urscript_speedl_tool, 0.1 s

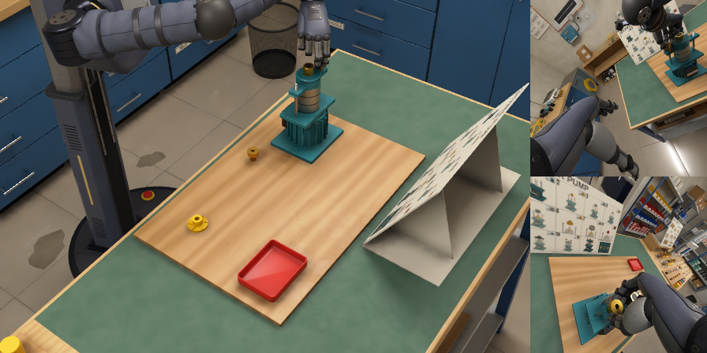R 101 1025 1451, 0 100 0, 6 0 -100, 19, tips 15 29 124, 24 64 125, 6 63 125, -10 40 64, -21 39 57. L 13 930 1803, 0 100 0, -89 0 45, 96, tips 15 12 123, 21 -106 124, 4 -106 125, -13 -107 122, -28 -104 102. Base. Camera 1261, -2 70 71, 100 3 0

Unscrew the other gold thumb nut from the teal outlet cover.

speedl(in_tool([0.000, 0.000, 0.000, 0.00, 0.00, 0.00]), a=5) # right
rq_move(244) # right
set_thumb([0.000, 0.000, 0.000]) # right
set_index([0.000, 0.000, 0.000]) # right
set_middle([0.000, 0.000, 0.000]) # right
set_ring([0.000, 0.000, 0.000]) # right
set_little([0.000, 0.010, -0.008]) # right
speedl(in_tool([0.000, 0.000, 0.000, 0.00, 0.00, 0.00]), a=5) # left
rq_move(0) # left
set_thumb([0.000, 0.000, 0.000]) # left
set_index([0.000, 0.000, 0.000]) # left
set_middle([0.000, 0.000, 0.000]) # left
set_ring([0.000, 0.000, 0.000]) # left
set_little([0.000, 0.000, 0.000]) # left
set_base([0.000, 0.000, 0.00])
